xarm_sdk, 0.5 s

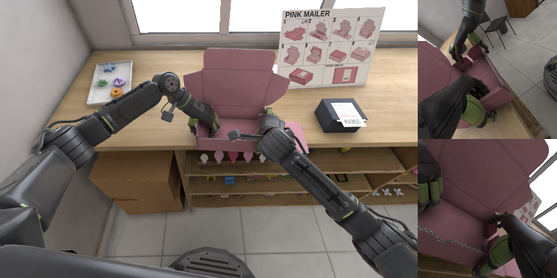R 527 -104 844, 28 -2 -96, 96 -7 28, 96, tips 15 -11 122, 21 109 121, 3 131 113, -13 113 118, -27 108 100. L 527 93 822, 0 0 -100, -8 100 0, 38, tips 15 -21 124, 21 -74 125, 4 -73 125, -12 -74 122, -27 -75 110. Base. Head 8 53. Camera 93 11 1370, 60 8 -80, 14 -99 0
right.set_servo_cartesian([526.6, -104.0, 843.7, 164.0, 0.1, 85.5])
right.set_gripper_position(850)
right.move_thumb(14.7, -11.1, 121.7)
right.move_index(20.7, 109.5, 121.2)
right.move_middle(3.0, 130.7, 112.6)
right.move_ring(-12.6, 113.3, 117.8)
right.move_little(-27.4, 107.8, 99.9)
left.set_servo_cartesian([527.0, 92.6, 821.8, 179.8, 0.1, -175.3])
left.set_gripper_position(335)
left.move_thumb(15.2, -20.6, 124.1)
left.move_index(20.6, -73.8, 125.4)
left.move_middle(4.1, -73.0, 125.2)
left.move_ring(-12.2, -74.3, 121.8)
left.move_little(-27.3, -75.5, 109.6)
base.move(0.0, 0.0, 0.0)
head.move(8.1, 52.9)

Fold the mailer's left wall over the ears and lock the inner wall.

right.set_servo_cartesian([524.3, -105.0, 830.4, 167.7, 0.2, 85.5])
right.move_thumb(14.8, -9.3, 122.1)
right.move_index(20.7, 108.6, 121.2)
right.move_middle(4.0, 112.7, 120.6)
right.move_ring(-12.5, 114.6, 116.9)
right.move_little(-28.2, 111.4, 96.4)
left.set_servo_cartesian([527.1, 93.9, 820.0, 179.7, 0.0, -175.3])
left.set_gripper_position(334)
left.move_thumb(14.8, -19.9, 124.9)
left.move_index(20.6, -73.5, 125.4)
left.move_middle(4.1, -72.5, 125.2)
left.move_ring(-12.2, -74.1, 121.7)
left.move_little(-27.2, -75.3, 109.5)
head.move(8.2, 52.8)
